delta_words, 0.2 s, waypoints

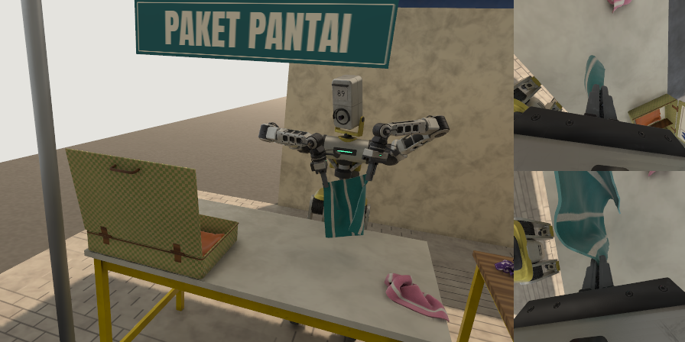R 344 499 1551, 34 94 -1, -23 7 -97, 3. L 512 437 1481, -15 98 -12, -81 -19 -55, 3. Base. Camera 808, 2 28 96, 100 -6 0

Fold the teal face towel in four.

R left 3 up 4 away 5 cw 1 tipleft 4 close 3 L right 4 down 8 away 4 tipaway 3 ccw 7 tipright 1 open 2 B500500500
